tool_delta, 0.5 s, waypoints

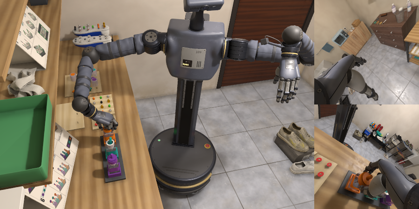R -251 1064 974, 0 100 0, 99 0 13, 38, tips 15 20 124, 25 73 125, 6 74 125, -10 40 63, -21 40 57. L 498 713 866, 0 100 0, 15 0 99, 96, tips 15 12 123, 21 -106 124, 4 -106 125, -13 -107 122, -28 -104 102. Base. Camera 1184, 1 68 74, 100 -1 0

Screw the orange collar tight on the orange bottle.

R500500500501500572485t504540485i497478494m499477492r500500495l500500497 L500500500 B500500500
